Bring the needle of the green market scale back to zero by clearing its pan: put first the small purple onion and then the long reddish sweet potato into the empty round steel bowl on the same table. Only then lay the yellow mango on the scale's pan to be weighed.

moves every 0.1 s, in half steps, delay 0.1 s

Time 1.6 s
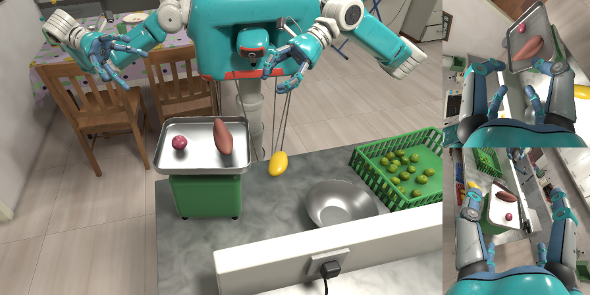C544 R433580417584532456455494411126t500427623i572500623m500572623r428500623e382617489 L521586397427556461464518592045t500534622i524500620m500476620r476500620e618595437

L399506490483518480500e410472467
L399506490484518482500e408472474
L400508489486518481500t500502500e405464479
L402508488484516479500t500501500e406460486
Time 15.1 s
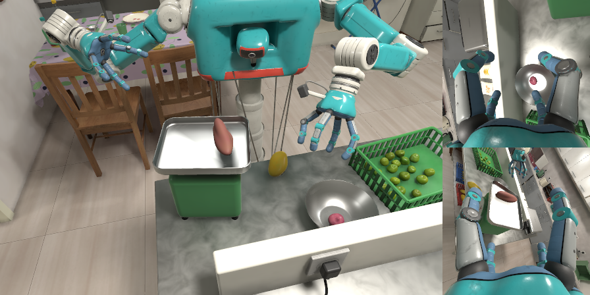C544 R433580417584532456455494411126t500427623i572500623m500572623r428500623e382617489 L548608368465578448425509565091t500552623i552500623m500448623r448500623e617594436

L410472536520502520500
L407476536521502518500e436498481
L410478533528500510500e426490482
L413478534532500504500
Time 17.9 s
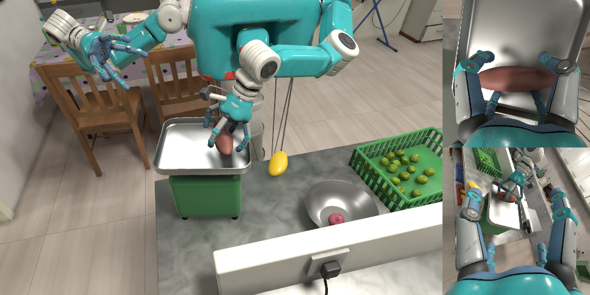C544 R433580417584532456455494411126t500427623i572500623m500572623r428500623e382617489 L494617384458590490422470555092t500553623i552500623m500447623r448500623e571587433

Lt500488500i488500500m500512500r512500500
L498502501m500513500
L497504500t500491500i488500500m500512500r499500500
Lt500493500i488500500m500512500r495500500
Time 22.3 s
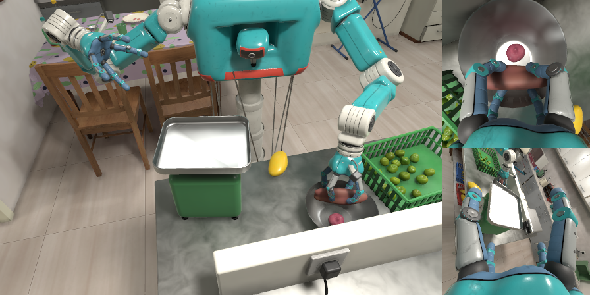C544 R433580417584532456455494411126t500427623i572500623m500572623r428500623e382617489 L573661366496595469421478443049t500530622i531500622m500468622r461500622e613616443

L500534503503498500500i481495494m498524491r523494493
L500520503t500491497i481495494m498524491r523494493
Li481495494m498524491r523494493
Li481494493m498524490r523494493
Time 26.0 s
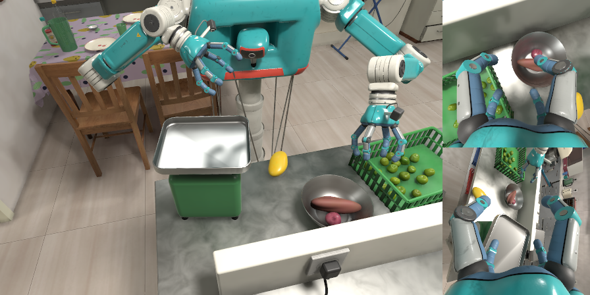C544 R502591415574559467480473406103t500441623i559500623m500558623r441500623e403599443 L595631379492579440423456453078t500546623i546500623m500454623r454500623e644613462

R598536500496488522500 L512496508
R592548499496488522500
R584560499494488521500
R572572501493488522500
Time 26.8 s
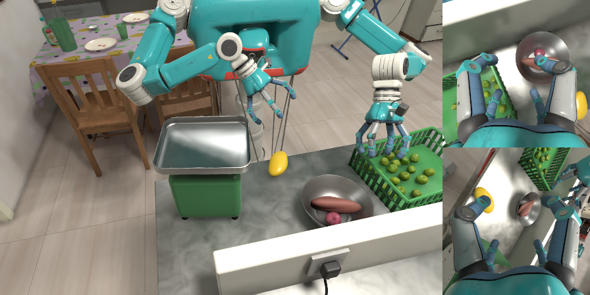C544 R532623414557578473507463407104t500441623i559500623m500559623r441500623e433604430 L596631379492579439423456453078t500546623i546500623m500454623r454500623e645612463

R508598503493488517500
R503590503495490518500
R500578503496492520500
R500564503497494518500
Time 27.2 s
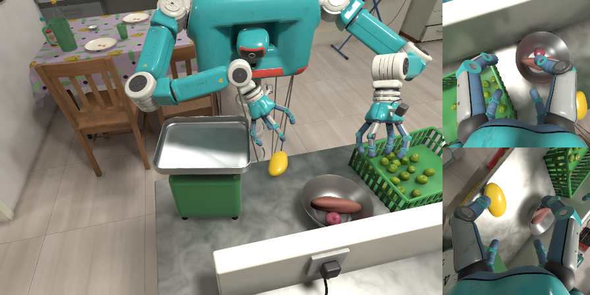C544 R533644414548584474520461410104t500441623i559500623m500559623r441500623e436611432 L596631379492579439423456453078t500546623i546500623m500454623r454500623e645612463

R500546503499496514500
R500530500501496510500e511500498
R500514500e503496497
hold
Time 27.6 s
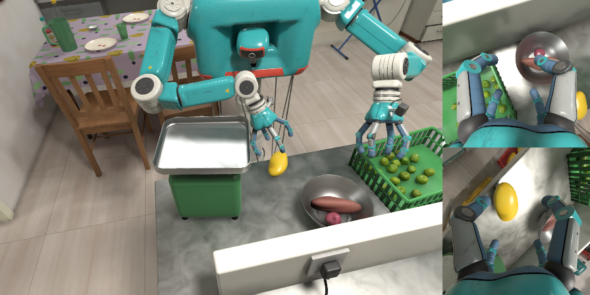C544 R533652414542587475525463411104t500441623i559500623m500559623r441500623e439612431 L596631379492579439423456453078t500546623i546500623m500454623r454500623e645612463

hold
hold
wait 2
R500494503
hold
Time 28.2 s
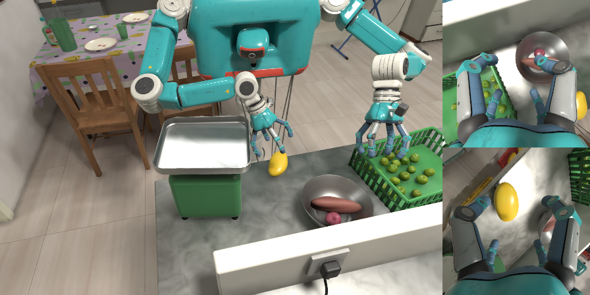C544 R533652414542587475525463411104t500441623i559500623m500559623r441500623e438612431 L596631379492579439423456453078t500546623i546500623m500454623r454500623e645612463

R500494503
hold
hold
R501520502500498500500
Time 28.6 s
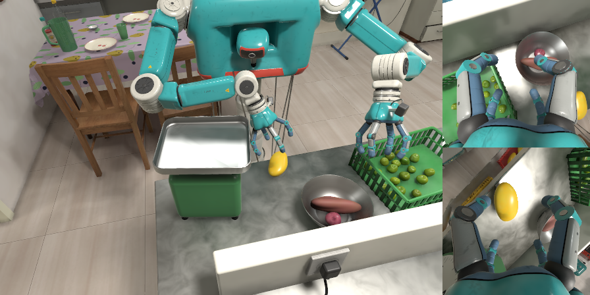C544 R533651415542587475525463411104t500441623i559500623m500559623r441500623e438611431 L596631379492579439423456453078t500546623i546500623m500454623r454500623e645612463

R503542500500496500500
R506554500502494499500
R507560499503492500500
R510558496
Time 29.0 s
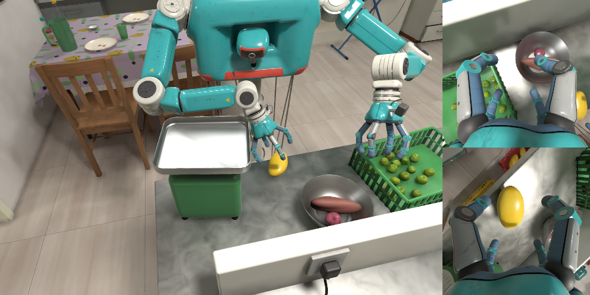C544 R534663414543588478529464411104t500441623i559500623m500559623r441500623e439617434 L596631379492579439423456453078t500546623i546500623m500454623r454500623e645612463

R513550497500498500500
R513536497
R510524496
R506510498
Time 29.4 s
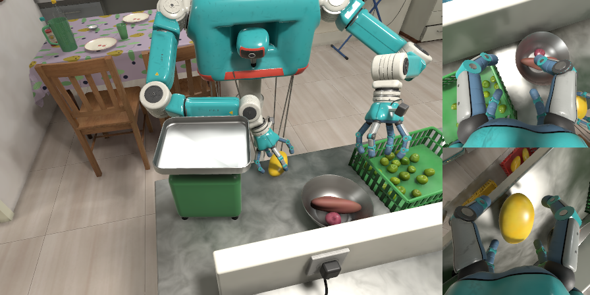C544 R537672413543588478530464412104t500441623i559500623m500559623r442500623e442621436 L596631379492579439423456453078t500546623i546500623m500454623r454500623e645612463

hold
hold
hold
R501498502t500505500i495500500m500495500r506500500
R501494502
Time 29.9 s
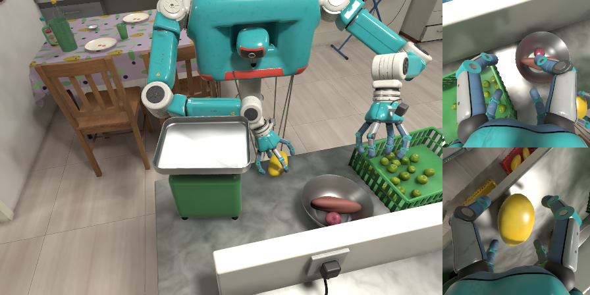C544 R537672413542588478530464412104t500441623i559500623m500559623r441500623e443621436 L596631379492579439423456453078t500546623i546500623m500454623r454500623e645612463

Ri495500500
Rt500502500i495500500m500495500r506500500
R500496500t500502500i495500500m500495500r506500500
R500498500i495500500m500495500r506500500
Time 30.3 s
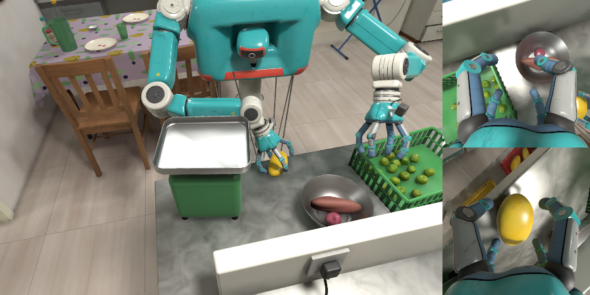C544 R537671413543588478530464412093t500446623i553500623m500553623r448500623e443621436 L596631379492579439423456453078t500546623i546500623m500454623r454500623e645612463

R503500500t500503500i495500500m500495500r506500500
Rt500503500i495500500m500495500r506500500
R501502502t500504500i495500500m500495500r506500500
R501502502t500499500i495500500m500495500r505500500
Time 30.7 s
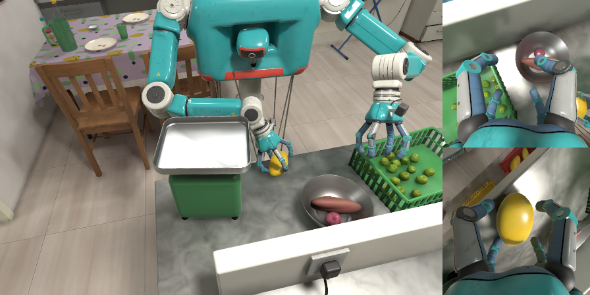C544 R538672413543588479530464412086t500448623i547500623m500547623r455500623e443621436 L596631379492579439423456453078t500546623i546500623m500454623r454500623e645612463

R502502499i495500500m500495500r505500500
R502504499i495500500m500495500r505500500
Ri501500500m500495500r500500501
Ri501500500m500495500r499500500
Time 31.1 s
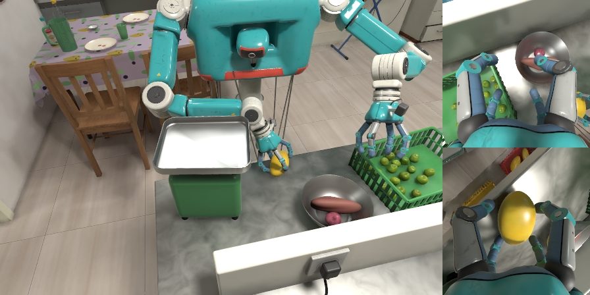C544 R538672412543588479530464411080t500448623i544500623m500542623r458500623e444621436 L596630379492579439423456453078t500546623i546500623m500454623r454500623e645612463

Rm500499500
Rt500506500i493500499m500495499r507500499
Rt500511500i486500498m500489498r514500498
Rt500516499i480500496m500482496r520500496
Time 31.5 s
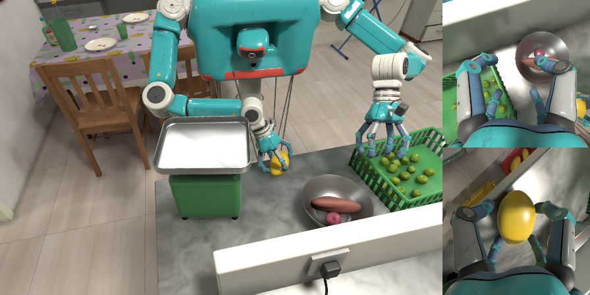C544 R538672413543588479530464411077t500449623i543500623m500539623r459500623e444621436 L596631379492579439423456453078t500546623i546500623m500454623r454500623e645612463

Rt500516499i481500497m500482496r520500496
Ri483500497
Ri485500498
Ri486500498
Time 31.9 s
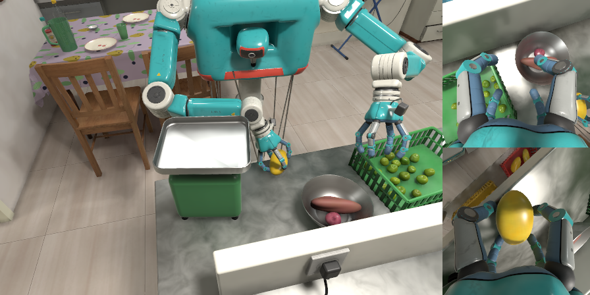C544 R538672413543588479530464412071t500452623i539500622m500537622r460500623e444621436 L596630380492579439423456453078t500546623i546500623m500454623r454500623e645612463

hold
Rm499485497
Rm499485497
Rm499485497r519499496
Rm499486497r519499496
Ri487499498m498486497r519499496
Ri487499498m498486497r519499496
R502498493i487499498m498486497r519499496
R502494493i487499498m498486497r519499496
R502490493i487499498m498486497r519499496
Ri487499497m498486497r519499495
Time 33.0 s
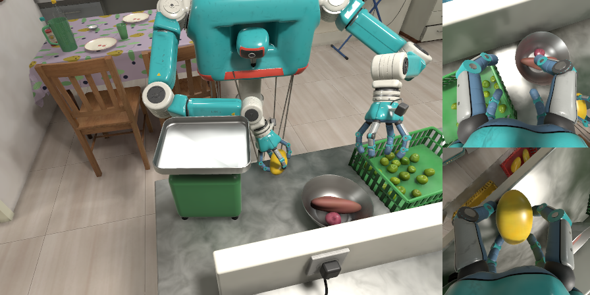C544 R538672413543588479530465411070t500452623i537500623m500535622r460500623e444621436 L596631379492579439423456453078t500546623i546500623m500454623r454500623e645612463

Ri488499497m497487497r519499495
Rt500509499i487500496m500485496
Rt500508499
hold
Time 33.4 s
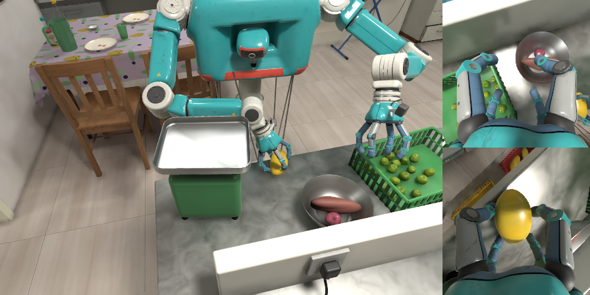C544 R538672412543588479530464412065t500456623i536500623m500535623r460500623e444621436 L596631379492579439423456453078t500546623i546500623m500454623r454500623e645612463

hold
R500498503504494507500t500504500i493500499m500493499r510500499
R500498506506488513500t500500501i500500501m500501500r501500500
R501498504504492510500t500498500i502500500m500502500r499500500
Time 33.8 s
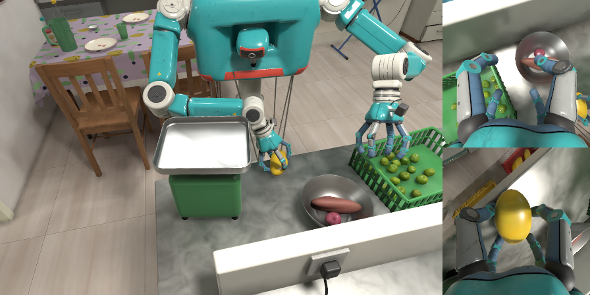C544 R538672413540590482535468412066t500455623i537500623m500535623r459500623e446619434 L596631379492579439423456453078t500546623i546500623m500454623r454500623e645612463

R500498503501498504500t500497500i503500500m500503500r498500500
Rt500496500i503500500m500504500r497500500
Rt500495500i509500500m500510500r494500500
Ri509500500m500512500
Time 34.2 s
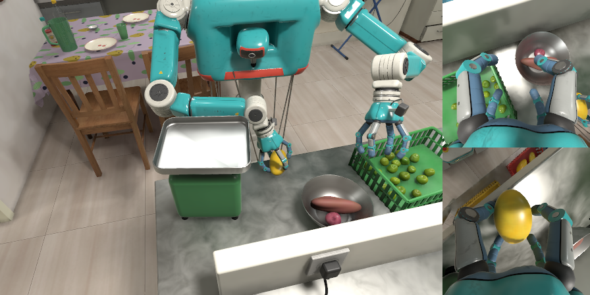C544 R538672413538591483537469412075t500451623i541500623m500540623r456500623e446618434 L596631379492579439423456453078t500546623i546500623m500454623r454500623e645612463

Rt500499500m500509500
Rt500502500m500504500r499500500
R500500500t500503500i501500500
Rt500503500e500494497
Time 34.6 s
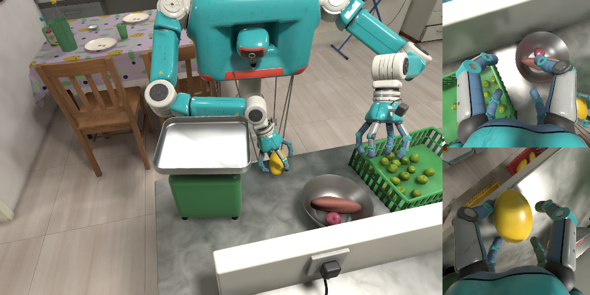C544 R538672413538591483537469412084t500451623i548500623m500548623r452500623e446618434 L596631379492579439423456453078t500546623i546500623m500454623r454500623e645612463

R500498503
hold
hold
R501500502t500508500i491500500m500491500r508500500
R503502500t500512500i488500500m500488500r512500500
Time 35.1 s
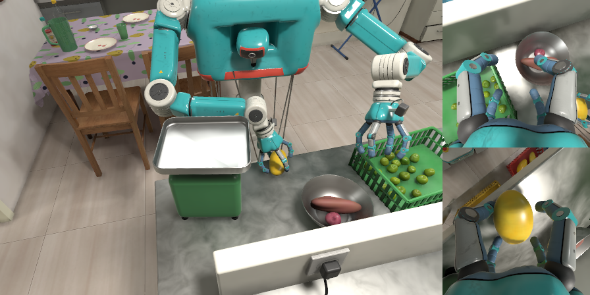C544 R538672413538591483537469412082t500452623i547500623m500548623r453500623e446618434 L596631379492579439423456453078t500546623i546500623m500454623r454500623e645612463

R503502500t500512500i488500500m500488500r512500500
R502502499t500502500i488500500m500501500r504500500
R500502500t500503499i496500499m500494499r505500499
Rt500508498i489500497m500486497r513500497
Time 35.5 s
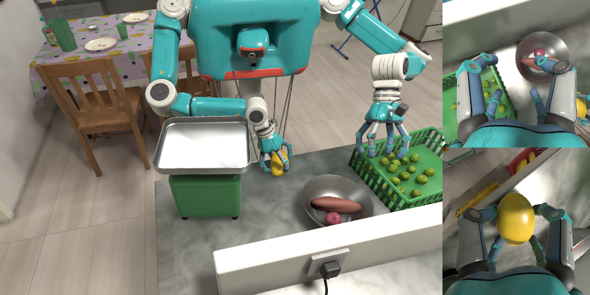C544 R539673413538591483537469412071t500459624i539500624m500543623r459500624e447618434 L596631379492579439423456453078t500546623i546500623m500454623r454500623e645612463

Rt500514497i482500495m500478495r520500495
Rt500514497r520500495
R498496501m500480496
R498480501
R500460500i483500496
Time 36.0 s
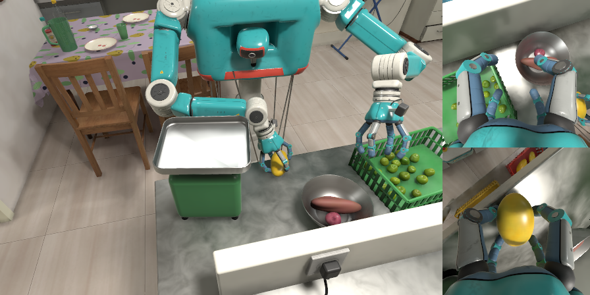C544 R538673413538591483537469412066t500461623i538500623m500540623r461500623e447617433 L596631379492579439423456453078t500546623i546500623m500454623r454500623e645612463

R501432502496506493500
R501410504493514485500
R498398504490520482500
R500390503487522482500
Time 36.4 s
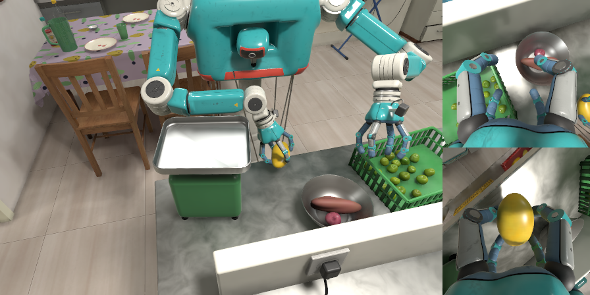C544 R539657413543587477528463411065t500461623i538500623m500540623r461500623e443613432 L596631379492579439423456453078t500546623i546500623m500454623r454500623e645612463

R498388501487524482500e489472488
R498388501488524484500e494466484
R490390498492524488500
R481390493498524494500
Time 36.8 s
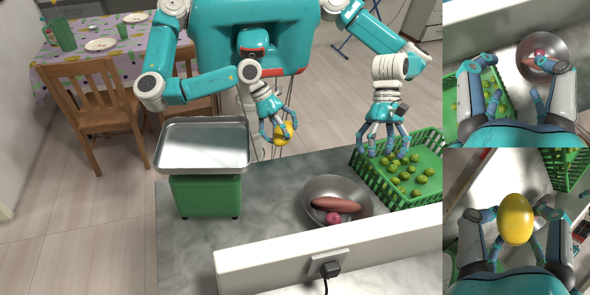C544 R538633412548579461507453412065t500461623i538500623m500540623r461500623e442606429 L596631379492579439423456453078t500546623i546500623m500454623r454500623e645613463

R468394485499522498500
R458402479500522500500
R441414472500524500500
R429428467500524500500 L500498503
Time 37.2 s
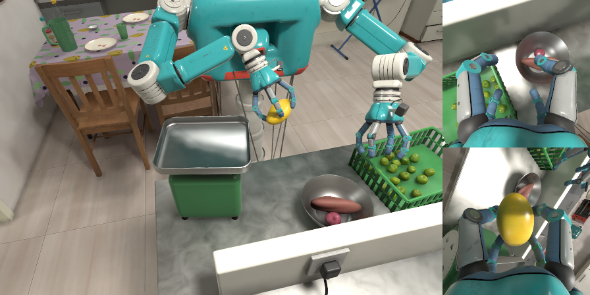C544 R530611408541578453490452413065t500461623i537500623m500540623r461500623e439595426 L596631379492579439423456453078t500546623i546500623m500454623r454500623e645612463

R418448460500524500500e443466505
R409464457500524500500
R405476455504524502500
R405484452508522506500
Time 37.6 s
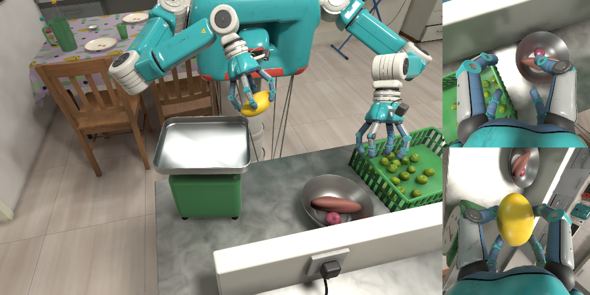C544 R510601399532578447474453416065t500461623i537500623m500540623r461500623e426590428 L596631379492579439423456453078t500546623i546500623m500454623r454500623e645613463

R404490451512522508500
R405498452518524508500i483501496m499481496r518501496
R416516459519524507500i483501496m499481496r518501496
R431536467519520507500i483501496m499481496r518501496
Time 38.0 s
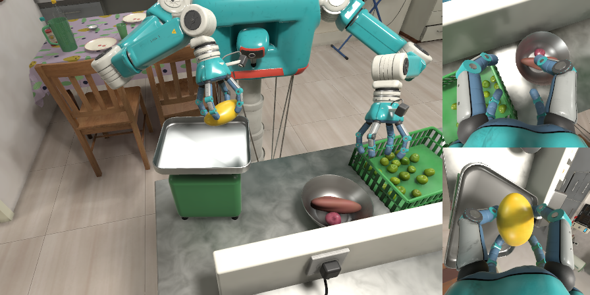C544 R489601388519585451461461416065t500461623i537500623m500540623r461500623e416588432 L596631379492579439423456453078t500546623i546500623m500454623r454500623e645612463

R455550478515516505500i483501496m499481496r518501496
R479556491511512504500i483501496m499481496r518501496
R494550500i483501496m499481496r518501496
R498534501i483501496m499481496r518501496
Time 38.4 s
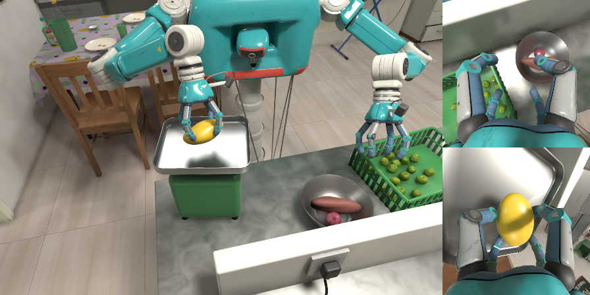C544 R481613383511591460454469417065t500461623i537500623m500540623r461500623e414593434 L596631379492579439423456453078t500546623i546500623m500454623r454500623e645613463

R500518503i483502496m499481496r518502496
Ri483502496m499481496r518502496
Ri483502496m499481496r518502496
Ri483502496m499481496r518502496
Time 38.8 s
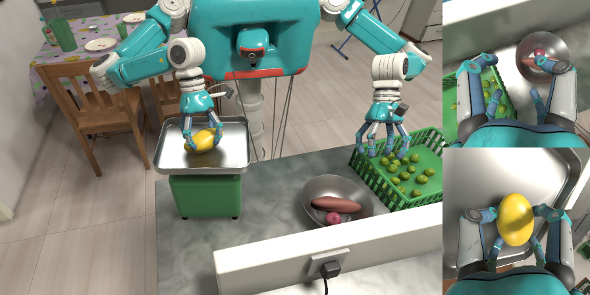C544 R481617383511591459454468417065t500461623i537500623m500540623r461500623e414594434 L596631379492579439423456453078t500546623i546500623m500454623r454500623e645612463

Ri483502496m499481496r518502496
Rt500511498i484502496m499482496r517502496
Rt500505499i492501499m499491499r508501499
R500498503t500499500i500500501m500501500r500500501
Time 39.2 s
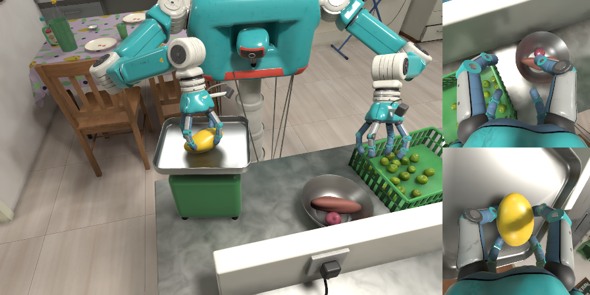C544 R481617383511591459454468417065t500461623i538500623m500540623r461500623e414594434 L596631379492579439423456453078t500546623i546500623m500454623r454500623e645612463

Rt500498500i502500500m500502500r498500500
Rt500497500i503500500m500502500r497500500
R501494502t500497500i503500499m500503500r497500499
R501492502t500492500i510500500m500508500r492500500
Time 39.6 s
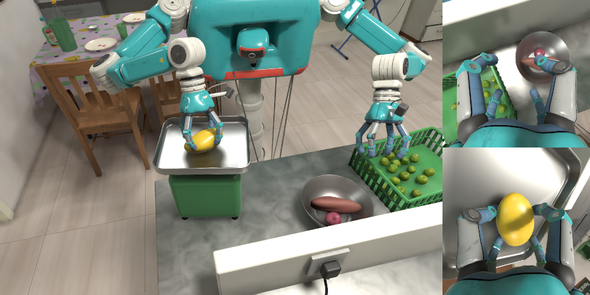C544 R481617383511591459454468417071t500458623i541500623m500543623r458500623e414594434 L596631379492579439423456453078t500546623i546500623m500454623r454500623e645613463

R500488503t500482500i517500500m500517500r484500500
R498482504t500477500i524500500m500523500r478500500
R498472507t500483500m500517500r482500500
R498462510
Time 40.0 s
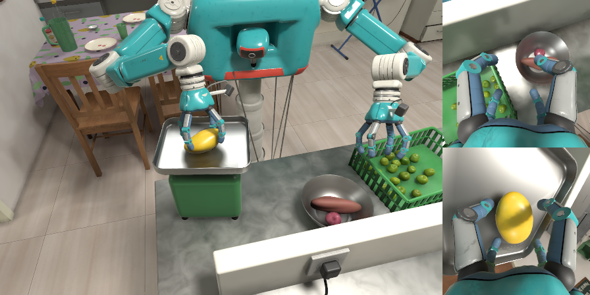C544 R481614384511591459454468417109t500438623i559500624m500561624r441500624e414593434 L596631379492579439423456453078t500546623i546500623m500454623r454500623e645613463

R496450517e495466497
R494438524t500499500e484450500
R490436538493502498500e477448507
R488438550486500496500e465456517
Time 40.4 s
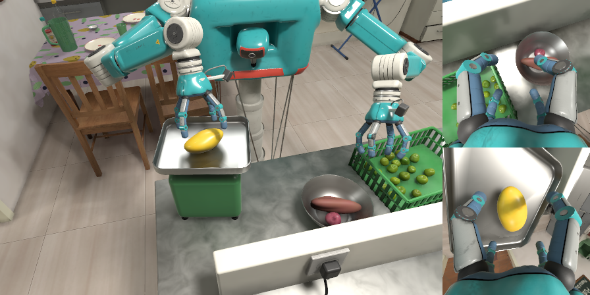C544 R480603388511590458454468418119t500433623i566500623m500566623r434500624e411583434 L596631379492579439423456453078t500546623i546500623m500454623r454500623e645613463

R486444554483500496500e462454523
R488448553483500496500e463458524
R490456549485500495500
R490462543486500496500
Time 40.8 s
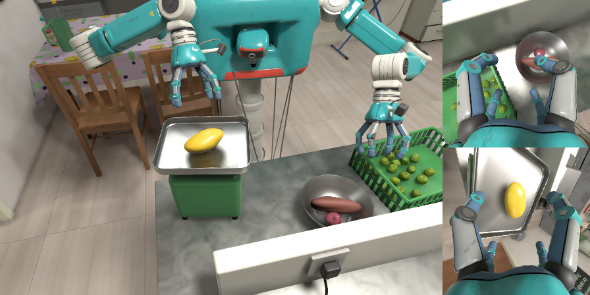C544 R477591399513584447452459422120t500433623i566500623m500566623r434500624e404575439 L596630379492579439423456453078t500546623i546500623m500454623r454500623e645612463

R492468536490500498500
R494470529492500497500
R494480521493500498500
R496490511
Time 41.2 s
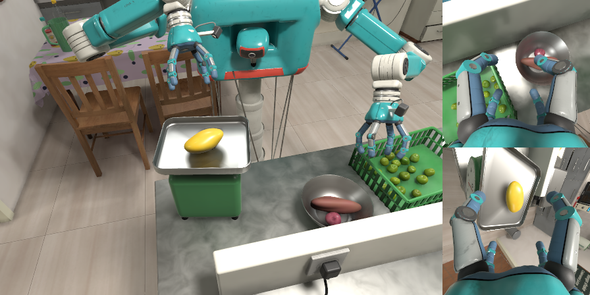C544 R475585406515579441451454426120t500433623i566500623m500566623r434500624e401572441 L596631379492579439423456453078t500546623i546500623m500454623r454500623e645612464

R500496503
hold
hold
hold
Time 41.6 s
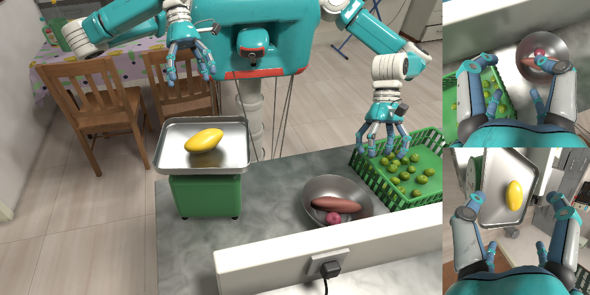C544 R475585406515579440451453426120t500433623i566500623m500566623r434500624e401572441 L596631379492579439423456453078t500546623i546500623m500454623r454500623e645612464

hold
hold
hold
hold
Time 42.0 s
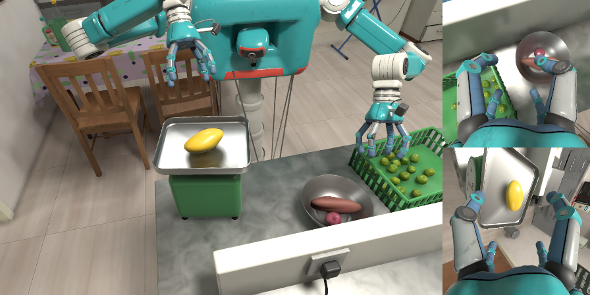C544 R475585406515579440451453426120t500433623i566500623m500566623r434500624e401572441 L596631379492579439423456453078t500546623i546500623m500454623r454500623e645612464

hold
hold
hold
